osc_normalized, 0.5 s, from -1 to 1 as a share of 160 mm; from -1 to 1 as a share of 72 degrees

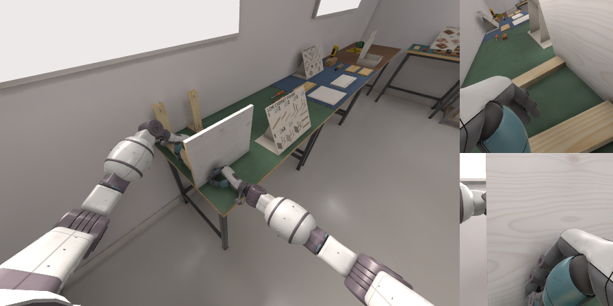R 622 117 828, 17 83 -53, 76 23 60, 0, tips 22 44 153, 32 59 153, 7 51 147. L 751 259 861, -12 -12 -99, -72 69 0, 75, tips 21 -10 153, 34 -106 155, 9 -106 154. Base. Head 2 46. Camera 121 0 1538, 70 3 -72, 4 -100 0

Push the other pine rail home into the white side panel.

[0.012, 0.031, -0.003, 0.000, 0.000, 0.000, 1.00, 0.006, 0.002, 0.000, 0.000, 0.000, 0.000, -0.005, 0.007, -0.001, -0.017, -0.012, 0.018, 0.002, -0.002, 0.000, -0.27, 0.000, 0.000, 0.000, 0.000, 0.000, 0.000, 0.000, 0.000, 0.000, 0.000, 0.000, 0.000, 0.000, 0.000]
